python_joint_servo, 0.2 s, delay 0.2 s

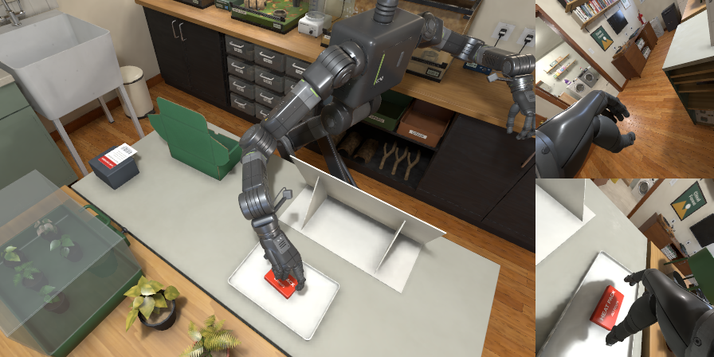R joints -15 51 48 83 69 -75 -45, 310 -666 873, 1 -12 -99, 99 13 0, 96, tips 15 -12 123, 24 106 124, 6 107 125, -10 40 66, -21 39 60. L joints 35 63 -30 120 62 -56 14, 471 241 986, 22 -13 -97, -83 49 -26, 30, tips 15 -25 124, 21 -69 125, 4 -70 125, -12 -70 121, -28 -72 110. Torso joints 307. Base. Camera 568 -941 1660, -51 43 -75, 63 77 1
right.servo_j([-0.258, 0.891, 0.835, 1.444, 1.197, -1.312, -0.787])
right.gripper.move(0.096)
right.move_thumb(0.015, -0.012, 0.123)
right.move_index(0.024, 0.106, 0.124)
right.move_middle(0.006, 0.107, 0.125)
right.move_ring(-0.010, 0.040, 0.066)
right.move_little(-0.021, 0.039, 0.060)
left.servo_j([0.613, 1.103, -0.515, 2.099, 1.088, -0.975, 0.236])
left.gripper.move(0.030)
left.move_thumb(0.015, -0.025, 0.124)
left.move_index(0.021, -0.069, 0.125)
left.move_middle(0.004, -0.070, 0.125)
left.move_ring(-0.012, -0.070, 0.121)
left.move_little(-0.028, -0.072, 0.110)
torso.move(0.307)
base.move(0.000, 0.000, 0.000)

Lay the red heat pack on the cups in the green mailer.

right.servo_j([-0.229, 0.845, 0.770, 1.374, 1.176, -1.227, -0.849])
right.move_thumb(0.015, -0.013, 0.123)
right.move_ring(-0.010, 0.040, 0.065)
right.move_little(-0.021, 0.039, 0.059)
left.move_thumb(0.014, -0.025, 0.124)
left.move_ring(-0.013, -0.071, 0.122)
